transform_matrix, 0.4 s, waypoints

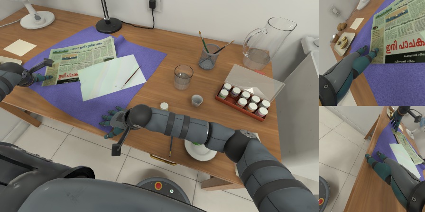R 274 218 743, 2 -7 -100, 15 99 -7, 49, tips 69 88 87, 35 146 93, 6 158 96, -23 148 93, -49 124 82. L 337 660 741, -6 -3 -100, -47 -88 6, 49, tips 69 -88 87, 35 -146 93, 7 -157 97, -23 -148 93, -49 -124 82. Camera 118 26 1280, 50 17 -85, 32 -95 0
right matrix: -0.988 0.155 0.016 0.274 0.153 0.986 -0.073 0.218 -0.027 -0.070 -0.997 0.743; gripper: 0.049; thumb: 0.069 0.088 0.087; index: 0.035 0.146 0.093; middle: 0.006 0.158 0.096; ring: -0.023 0.148 0.093; little: -0.049 0.124 0.082
left matrix: 0.881 -0.470 -0.055 0.337 -0.472 -0.881 -0.035 0.660 -0.032 0.057 -0.998 0.741; gripper: 0.049; thumb: 0.069 -0.088 0.087; index: 0.035 -0.146 0.093; middle: 0.007 -0.157 0.097; ring: -0.023 -0.148 0.093; little: -0.049 -0.124 0.082

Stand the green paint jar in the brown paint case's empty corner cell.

right matrix: -0.992 0.122 0.009 0.282 0.121 0.989 -0.085 0.181 -0.020 -0.084 -0.996 0.741; gripper: 0.050; thumb: 0.068 0.088 0.087; index: 0.034 0.145 0.094; middle: 0.005 0.160 0.090
left matrix: 0.912 -0.404 -0.067 0.319 -0.408 -0.911 -0.065 0.625 -0.035 0.086 -0.996 0.738; gripper: 0.033; thumb: 0.068 -0.088 0.087; index: 0.035 -0.146 0.092; middle: 0.006 -0.149 0.107
